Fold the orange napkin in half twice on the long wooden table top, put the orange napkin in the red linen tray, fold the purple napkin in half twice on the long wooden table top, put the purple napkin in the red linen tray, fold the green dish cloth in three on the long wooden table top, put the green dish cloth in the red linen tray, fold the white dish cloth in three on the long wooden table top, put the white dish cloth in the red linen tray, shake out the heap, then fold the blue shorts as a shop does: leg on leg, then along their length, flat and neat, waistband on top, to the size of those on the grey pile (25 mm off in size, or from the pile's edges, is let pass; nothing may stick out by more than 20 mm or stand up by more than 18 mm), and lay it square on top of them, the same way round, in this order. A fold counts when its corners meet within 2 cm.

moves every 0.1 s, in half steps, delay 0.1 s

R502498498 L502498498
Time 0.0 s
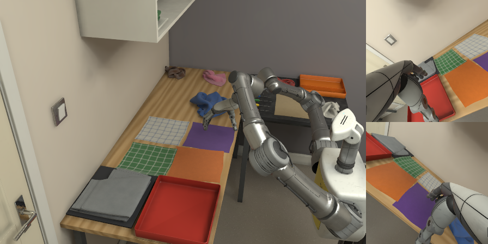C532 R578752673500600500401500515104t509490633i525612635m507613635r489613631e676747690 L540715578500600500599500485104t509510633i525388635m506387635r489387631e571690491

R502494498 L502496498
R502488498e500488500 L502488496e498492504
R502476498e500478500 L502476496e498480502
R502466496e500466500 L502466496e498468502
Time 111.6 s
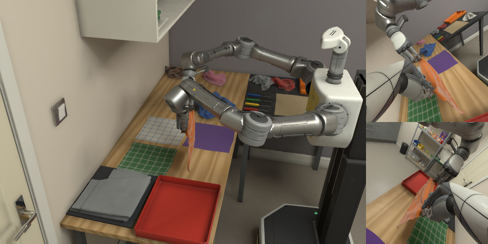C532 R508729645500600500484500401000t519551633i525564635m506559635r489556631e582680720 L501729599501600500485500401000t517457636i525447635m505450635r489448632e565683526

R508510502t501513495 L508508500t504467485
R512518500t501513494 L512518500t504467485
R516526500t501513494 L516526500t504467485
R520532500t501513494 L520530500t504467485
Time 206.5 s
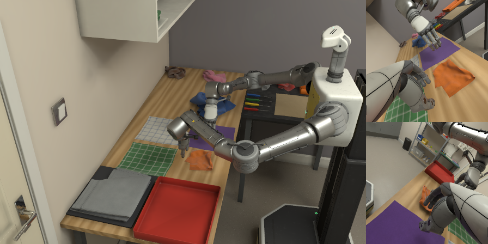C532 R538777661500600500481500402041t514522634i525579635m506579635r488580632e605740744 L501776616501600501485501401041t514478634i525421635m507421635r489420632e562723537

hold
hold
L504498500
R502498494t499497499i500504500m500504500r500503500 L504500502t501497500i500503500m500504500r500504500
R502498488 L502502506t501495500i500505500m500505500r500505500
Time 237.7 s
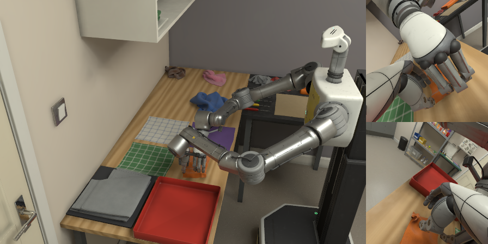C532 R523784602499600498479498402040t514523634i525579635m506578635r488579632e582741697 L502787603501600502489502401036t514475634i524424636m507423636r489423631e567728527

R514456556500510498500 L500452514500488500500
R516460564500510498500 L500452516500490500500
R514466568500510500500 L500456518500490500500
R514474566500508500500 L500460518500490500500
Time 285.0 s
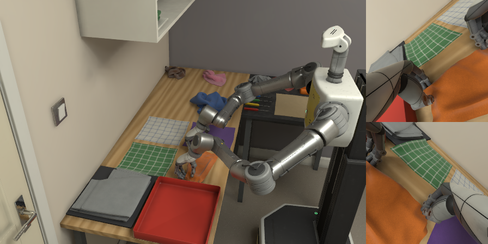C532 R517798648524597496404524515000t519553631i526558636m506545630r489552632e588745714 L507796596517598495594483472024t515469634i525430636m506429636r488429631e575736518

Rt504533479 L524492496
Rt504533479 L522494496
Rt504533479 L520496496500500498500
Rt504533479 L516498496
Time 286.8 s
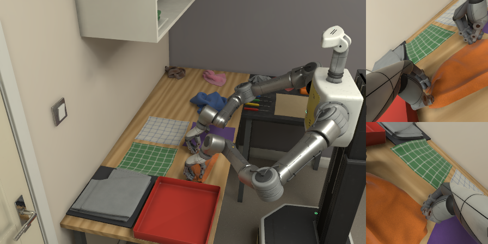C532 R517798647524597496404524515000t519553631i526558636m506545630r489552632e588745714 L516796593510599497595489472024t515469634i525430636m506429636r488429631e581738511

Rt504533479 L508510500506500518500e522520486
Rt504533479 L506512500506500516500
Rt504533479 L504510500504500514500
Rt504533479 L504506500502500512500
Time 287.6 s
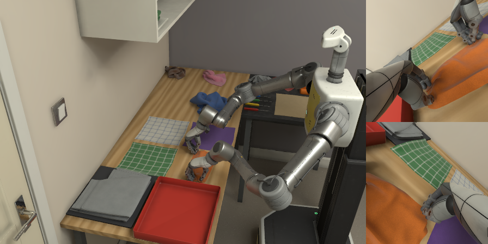C532 R517798647524597496404524515000t519553631i526558636m506545630r489552632e588745714 L517798593495600502596505471024t515469634i525430636m506429636r488429631e587744507

Rt504533479 Li501499500r500499500
Rt504533479 L500502502t499505501i501495500m500496500r500496500
Rt504533479 L496502502t498510501i501491500m500493500r500492500
Rt504533479 L494502502498500498500t498514500i500487500m500490500r500490500
Rt504533479 L496504502t497518499i499489500m500489500r500489500
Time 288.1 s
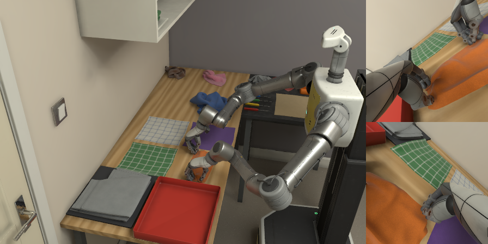C532 R517798648524597496404524515000t519553631i526558636m506545630r489552632e588745714 L516798594495600502596505471033t515473634i526423636m506424636r488423631e586743508

Rt504533479 L496504502t497520499i499491500m500489500r500489500
Rt504533479 L496502502500500498500t497521498i500491500m500489500r500489500
Rt504533479 L496502502t497517498
Rt504533479 L496502504
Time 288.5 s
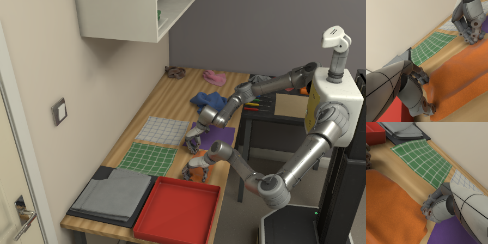C532 R517798648524597496404524515000t519553631i526558636m506545630r489552632e588745714 L515799594497600501596503471069t511495633i525410636m506410636r488409631e585743509

Rt504533480 L494502504t499501501i500502500m500501500r500501500
Rt504533479 L494500504t501481502i499509499m500505499r500505500
Rt504533479 L494500502500500498500t502463499i499518498m500509499r500507500
Rt504533479 L494502502t504452493i499522497m500512498
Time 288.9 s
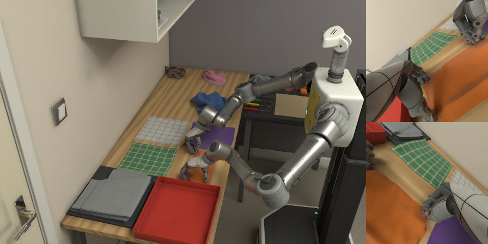C532 R517798648524597496404524515000t519553631i526559636m506545630r489552632e588745714 L513798594497600501596503471065t511494634i524414635m506412635r488411631e584743510

Rt504533479 L494504504t503466493i499517497m500513498r500506500
Rt504533479 L494502504500500500500t500486496i499512498m500513499r500508500
Rt504533479 L496498502t497504502i500504500m500509500r500510500
Rt504533479 L496498502498500498500t497509503i501501501m500506501r500511500
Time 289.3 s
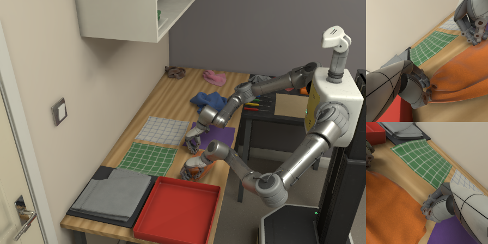C532 R517798647524597496404524515000t519553631i526559636m506545630r489552632e588745714 L512799595499600501596502471008t518456628i523435632m506429633r488420631e584743511

Rt504533479 L496500502t497510503m500503501r500511500
Rt504533479 Lt498507502i501499502m500502501r500511500
Rt504533479 Lt498506502i500498502
Rt504533479 Lr500505500
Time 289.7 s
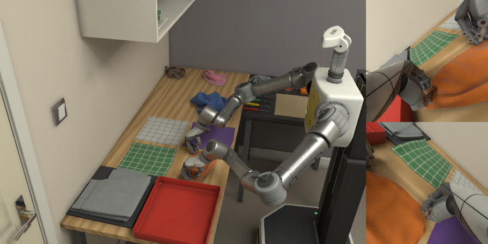C532 R517798647524597496404524515000t519554631i526559636m506545630r489552632e588745714 L511799595499600500596501471015t516466632i524436633m506433634r488434631e583742511

Rt504533479 Lt499504501r500503500
Rt504533479 Lt499503501m500501500
Rt504533479 Lt499503501i501498501r500502500
Rt504533479 Lt499503501m500501501
Rt504533479
Rt504533479 Lr500501500
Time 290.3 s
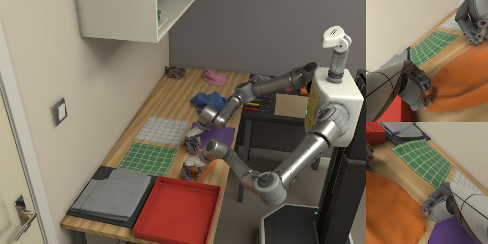C532 R517798647524597496404524515000t519554631i526559636m506545630r489552632e588745714 L511799595499600500596501471017t516469633i525436635m506435635r488439631e583742511

Rt504533479 Li500499501m500501500
Rt504533479
Rt504533479 Lr500501500
Rt504533479 Lm500501500
Rt504533479 Lt500501501
Rt504533479
Rt504533479 Li500499501r500501500
Rt504533479 Lm500501500
Rt504533479 Lt500501500i501500500r500501500
Rt504533479 Lm500501500r500501500
Rt504533479 Lm500501500r500501500
Rt504533479 Li500500501
Rt504533479 Lt500500501
Rt504533479
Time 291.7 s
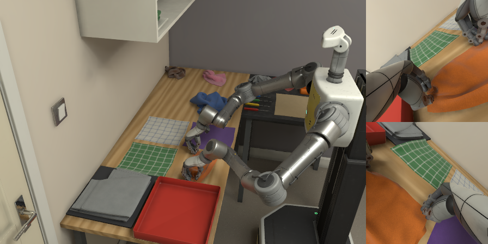C532 R517798647524597496404524515000t519554631i526559636m506545630r489552632e588745714 L511798595499600500596501471015t515468634i525437635m506437635r488442631e583742511

Rt504533479 Lm500501500r500501500
Rt504533479 Lt500499500i500501500r500502500
Rt504533479 Lt500499500m500502500
Rt504533479
Rt504533479 Li500501500r500501500
Rt504533479 Lt500498500i500501500m500501500
Rt504533479 Lr500501500
Rt504533479 Li500501500
Rt504533479 Lt500498500i500501500m500501500r500501500
Rt504533479
Rt504533479 Li500501500m500501500r500501500
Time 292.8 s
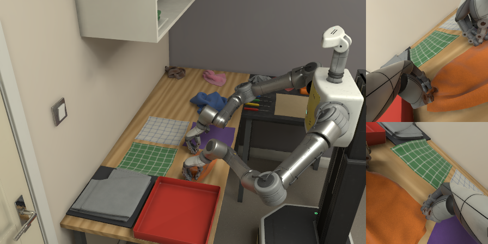C532 R517798647524597496404524515000t519554631i526559636m506545630r489552632e588745714 L511798595499600500596501471010t516466634i525440636m506441635r488445631e583742511

Rt504533479 Lt500498500i500502500m500501500r500501500
Rt504533479 Lr500501500
Rt504533479 Lt500498500m500501500r500501500
Rt504533479 Lt500497500i500501500m500501500r500502500
Rt504533479
Rt504533479 Li500501500m500502500
Rt504533479 Lt500497500i500502500r500501500
Rt504533479
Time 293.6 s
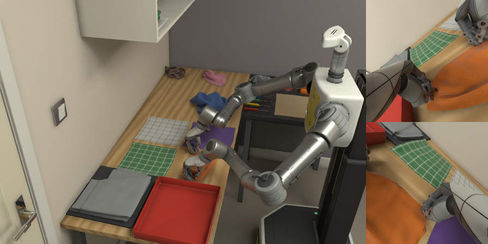C532 R517798647524597496404524515000t519554631i526559636m506545630r489552632e588745714 L511798595499600500596501471006t516465635i525442636m506443635r488448632e583742511

Rt504533479 Lt501497499m500501500
Rt504533479 Lt501496499i500502499m500502500
Rt504533479
Rt504533479
Rt504533479
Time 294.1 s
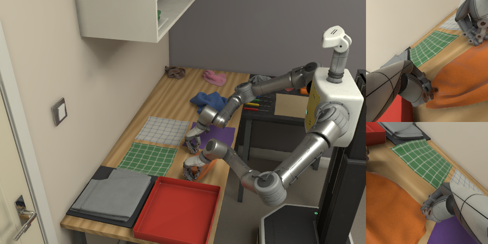C532 R517798647524597496404524515000t519554631i526559636m506544630r489552632e588745714 L511798595499600500596501471002t516463634i525444635m506446635r488448632e583742511

Rt504533479
Rt504533479
Rt504533479
Rt504533479
Rt504533479
Rt504533479 L502504500t500499500i500499501m500498500r500498500
Rt504533479 Lt498509501i501487502m501486502r500486502
Rt504533479 L502502502t496522500i501475501m501471501r500468502
Rt504533479 L502500500t496528499i501465500m500469500r500467500
Rt504533479 L502500500t496525498i499470498
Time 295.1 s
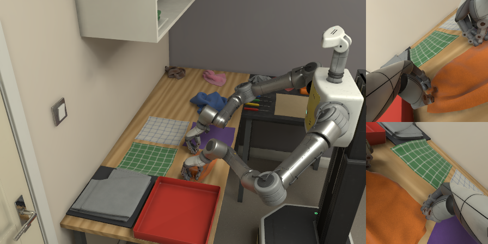C532 R517798647524597496404524515000t519554631i526559636m506544630r489552632e588745714 L511798595499600500596501471043t513480635i526422636m507420637r488420633e583742511

Rt504533479 Lt497517498i498477497m499487499r500489498
Rt504533479 Lt499505500i498489498m500494499r500493499
Rt504533479 Lt500499500i500500501
Rt504533479 Lt500499501m500501500
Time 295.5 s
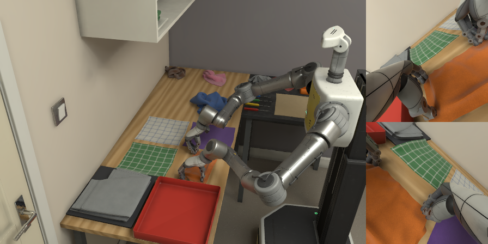C532 R517798647524597496404524515000t519554631i526559636m506544630r489552632e588745714 L511799595499600500596501471074t511494634i524401634m507407635r488408631e583742511

Rt504533479 Lt500490500i500511501m500504500r500503500
Rt504533479 Lt501481499i500514500m500507499r500506500
Rt504533479 Lt501479498i500513499m500507499r500506500
Rt504533479 Lt500487499i500509500m500507500r500507500
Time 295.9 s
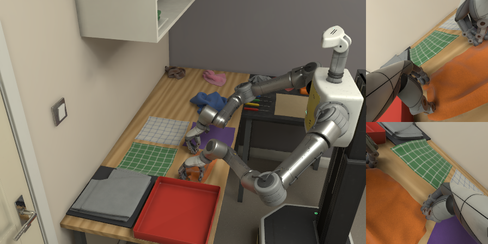C532 R517798647524597496404524515000t519554631i526559636m506544630r489552632e588745714 L511798595499600500596501471046t514477633i524416635m507414634r488412631e583742511

Rt504533479 Lt499496500i500506500m500508500r500508500
Rt504533479 Lt499501500m500507500r500510500
Rt504533479 Lt499502500i500503500m500505500r500509500
Rt504533479 Lm500504500r500507500
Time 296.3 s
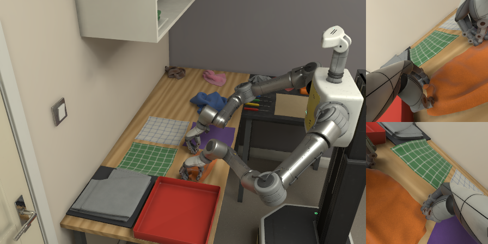C532 R517798647524597496404524515000t519554631i526559636m506544630r489552632e588745714 L511798595499600500596501471036t515474633i524422635m506422635r488423632e583742511

Rt504533479 Lt499502501
Rt504533479 Lr500503500
Rt504533479
Rt504533479 Lm500501501r500502500
Rt504533479
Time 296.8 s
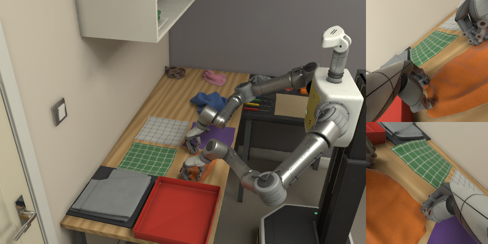C532 R517798647524597496404524515000t519554631i526559636m506544630r489552632e588745714 L511798595499600500596501471035t514476634i524424635m506426636r488429631e583742511

Rt504533479 Li500501500r500501500
Rt504533479 Lm500501500r500501500
Rt504533479 Lr500501500
Rt504533479 Lt500499500r500501500
Rt504533479 Lm500501500
Rt504533479 Li500501500r500501500
Rt504533479
Rt504533479
Rt504533479
Rt504533479
Rt504533479
Rt504533479
Rt504533479
Rt504533479
Rt504533479
Rt504533479
Rt504533479
Rt504533479
Rt504533479
Rt504533479
Rt504533479
Rt504533479
Rt504533479
Rt504533479
Rt504533479
Rt504533479
Rt504533479
Rt504533479
Rt504533479
Rt504533479
Rt504533479
Rt504533479
Rt504533479
Rt504533479
Rt504533479
Rt504533479
Rt504533479
Rt504533479
Rt504533479
Rt504533479
Rt504533479
Rt504533479
Rt504533479
Rt504533479
Rt504533479
Rt504533479
Rt504533479
Rt504533479 L498500502t499507501i501493502m500492501r500491502
Rt504533479 L496500502t496522502i501477503m500476502r500477503
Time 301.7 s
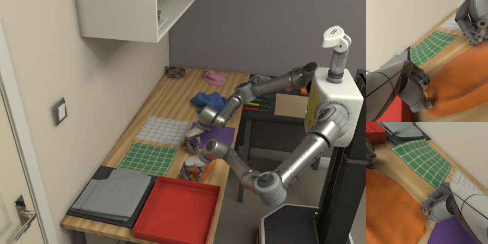C532 R517798647524597496404524515000t519554631i526559636m506544630r489552632e588745714 L511798595499600500596501471036t514477634i525423636m506425636r488429632e583742511

Rt504533479 L496500504t495531500i500469501m500470502r500468502
Rt504533479 L496502504t495530497i500471497m500471499r500467498
Rt504533479 L494502502t497521495i500484497m500480498r500478497
Rt504533479 L494500502t498513496m500487497
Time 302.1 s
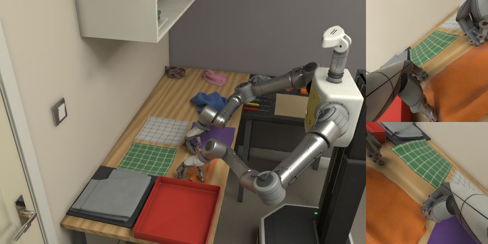C532 R517798647524597496404524515000t519554631i526559636m506544630r489552632e588745714 L510799595499600500596501471104t509511633i525388635m507390636r488390633e582742512

Rt504533479 L496498504t500502499m500492497
Rt504533479 L496498504t500497501i500499500m500497499
Rt504533479 L494498502t501495502m500502501
Rt504533479 L494500502m500504501
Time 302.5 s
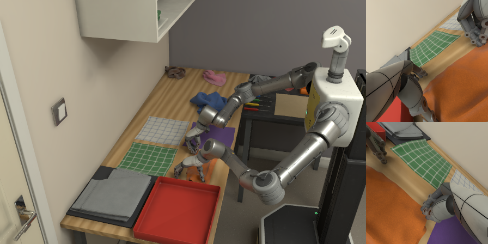C532 R517798647524597496404524515000t519554631i526559636m506544630r489552632e588745714 L508799596499600500596501471104t508512632i525388635m507384635r488387632e581742513

Rt504533479 L496500504
Rt504533479 L496498504
Rt504533479 L494498502
Rt504533479 L494498502
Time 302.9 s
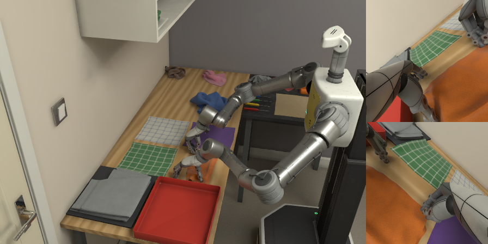C532 R517798647524597496404524515000t519554631i526559636m506544630r489552632e588745714 L507799596499600500596501471104t509511633i525387635m507387635r488387632e581742514

Rt504533479 L496500502
Rt504533479 L496500502
Rt504533479 L494500504
Rt504532479 L494498504
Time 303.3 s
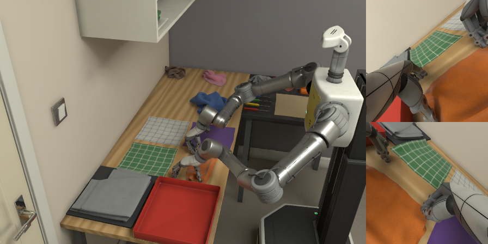C532 R517798647524597496404524515000t519554631i526559636m506544630r489552632e588745714 L505799597499600500596501471104t509511633i525387635m507387635r488387632e580742515

Rt504532479 L498494502
Rt504532479 L500488502
Rt504533479 L502482502
Rt504533479 L502476502
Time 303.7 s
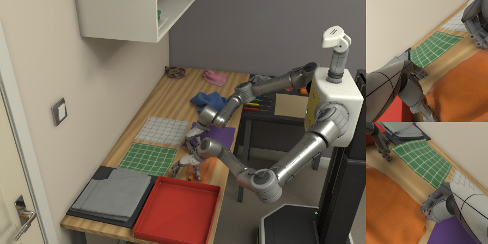C532 R517798647524597496404524515000t519554631i526559636m506544630r489552632e588745714 L505797597499600500596501471104t509510633i525387635m507387635r488387632e579741515

Rt504532479 L502472500e492482498
Rt504532479 L500472500e492480498
Rt504532479 L500474500e494484498
Rt504532479 L502478502e494488500
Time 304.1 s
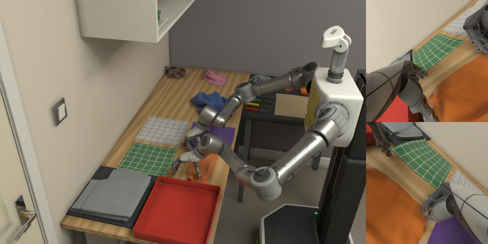C532 R517798647524597496404524515000t519554631i526559636m506544630r489552632e588745714 L505792597499600500596501471104t509510633i525387635m507387635r488387632e578738514

Rt504533479 L502486502
Rt504532479
Rt504532479
Rt504532479
Rt504532479
Rt504532479
Rt504532479
Rt504532479
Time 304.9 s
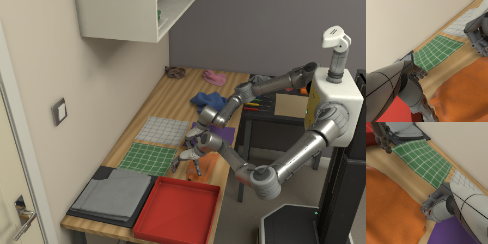C532 R517798647524597496404524515000t519554631i526559636m506544630r489552632e588745714 L505790597499600500596501471104t509510633i525387635m507387635r488387632e578737514

Rt504532479
Rt504532479
Rt504532479
Rt504532479
Rt504532479
Rt504532479
Rt504532479
Rt504532479
Rt504532479
Rt504532479
Rt504532479
Rt504532479
Rt504532479
Rt504532479
Rt504532479
Rt504532479
Rt504532479
Rt504532479
Rt504532479
Rt504532479
Rt504532479
Rt504532479
Rt504532479
Rt504532479
Rt504532479 L502498500t500497501i500504501m500504501r500502500
Rt504532479 L506498498t501493501i500508501m500507501r500506500
Rt504532479 L510498498t502490501i500510500m500510500r500509500
Rt504532479 L514500498t502490500i500510500m500510500r500510500
Rt504532479 L516502496500502500500t502491500i500510500m500511500r500510500
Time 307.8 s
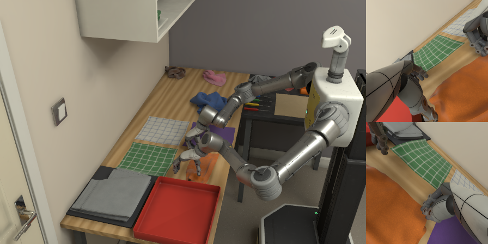C532 R517798647524597496404524515000t519554631i526559636m506544630r489552632e588745714 L507790596499600500596501471086t510500634i525399636m506398635r488396632e579737513

Rt504532479 L516502494t502491500i500510500m500511500r500511500
Rt504532479 L516502496500502500500t502490500i500510500m500511500r500511500
Rt504532479 L516504498t502490500i500503500m500505500r500509500
Rt504532479 L514506496500502500500t500497500i500504500m500505500r500504500
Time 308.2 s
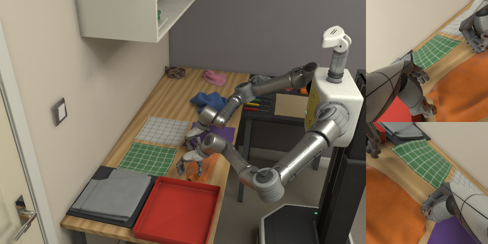C532 R517798647524597496404524515000t519554631i526559636m506544630r489552632e588745714 L510791595499600500595501470062t512488634i525410636m506410636r489410632e581737511

Rt504532479 L514506496t500497500r500503500
Rt504532479 L512506498500502498500t500495499i500505499m500503499
Rt504532479 L510506498t500501500i500501500m500501500r500501500
Rt504532479 L508508498t500499500i500501500
